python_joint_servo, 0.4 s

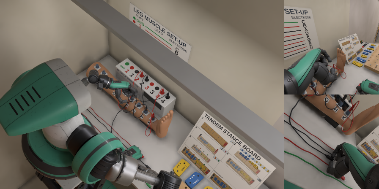R joints 51 47 -118 117 -8 -68 110, 272 -119 819, 0 1 -100, 100 4 0, 5, tips 17 33 106, 18 62 108, 6 44 74, -10 40 66, -21 39 60. L joints -3 13 -11 130 49 -67 6, 384 18 1102, 1 -64 -77, -87 38 -32, 12, tips 18 -28 106, 18 -66 108, 6 -44 74, -10 -40 66, -21 -39 60. Torso joints 418. Base. Camera -258 -614 2420, 44 38 -81, 71 -70 6
right.servo_j([0.888, 0.818, -2.051, 2.050, -0.137, -1.185, 1.916])
right.gripper.move(0.005)
right.move_thumb(0.017, 0.033, 0.106)
right.move_index(0.018, 0.062, 0.108)
right.move_middle(0.006, 0.044, 0.074)
right.move_ring(-0.010, 0.040, 0.066)
right.move_little(-0.021, 0.039, 0.060)
left.servo_j([-0.057, 0.230, -0.184, 2.267, 0.852, -1.164, 0.102])
left.gripper.move(0.012)
left.move_thumb(0.018, -0.028, 0.106)
left.move_index(0.018, -0.066, 0.108)
left.move_middle(0.006, -0.044, 0.074)
left.move_ring(-0.010, -0.040, 0.066)
left.move_little(-0.021, -0.039, 0.060)
torso.move(0.418)
base.move(0.000, 0.000, 0.000)

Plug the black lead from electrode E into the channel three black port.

right.servo_j([0.886, 0.818, -2.051, 2.049, -0.140, -1.184, 1.917])
right.gripper.move(0.000)
right.move_thumb(0.017, 0.036, 0.106)
right.move_index(0.018, 0.055, 0.108)
left.move_index(0.017, -0.066, 0.108)
left.move_middle(0.006, -0.044, 0.073)
left.move_little(-0.021, -0.040, 0.059)
